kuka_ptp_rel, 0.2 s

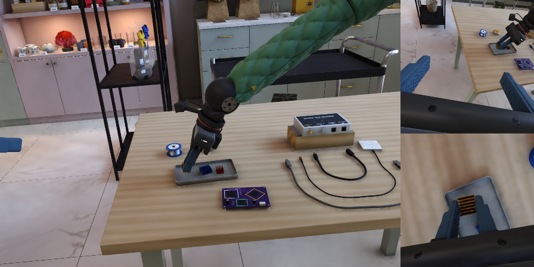R joints -50 141 37 109 -78 32 22, 829 -195 43, 39 28 -88, 58 -81 0, 25. L joints 64 41 -29 96 -82 76 -25, 869 222 280, 34 -82 -46, -93 -37 -2, 110. Torso joints 462. Camera 304 367 485, 58 -69 -42, -78 -62 -7

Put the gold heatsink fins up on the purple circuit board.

R: PTP_REL {A1 2.13, A2 -2.05, A3 0.64, A4 3.93, A5 -2.55, A6 1.79, A7 3.21}
R: GRIP(0.0)
L: PTP_REL {A1 0.08, A2 -0.02, A3 -0.01, A4 -0.04, A5 0.00, A6 0.04, A7 0.03}
SET_torso({t1 -0.8})
